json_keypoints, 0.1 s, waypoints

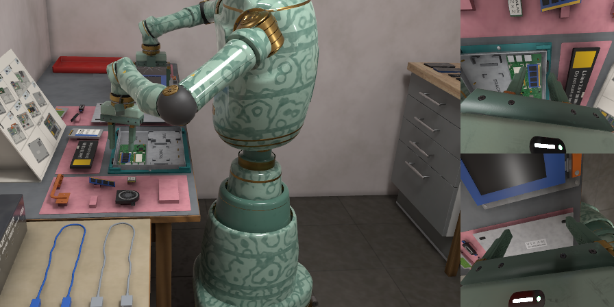R 349 -365 891, -1 -1 -100, -100 1 1, 110. L 435 175 865, 5 3 -100, 96 -27 4, 44. Base. Camera 343 1557 1446, -15 -91 -40, -99 14 5
{"right": {"points": [350.1, -364.1, 1011.1, 414.3, -365.7, 890.7, 284.3, -365.0, 891.5]}, "left": {"points": [428.3, 170.4, 984.8, 465.6, 165.9, 866.3, 403.7, 183.2, 863.7]}, "base": [0.0, 0.0, 0.000]}

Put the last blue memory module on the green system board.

{"right": {"points": [348.5, -364.4, 1011.2, 414.2, -366.2, 891.6, 284.2, -365.2, 890.8]}, "left": {"points": [428.0, 190.5, 983.7, 467.7, 181.8, 866.3, 411.3, 212.5, 862.6]}, "base": [-0.2, 0.4, 0.000]}
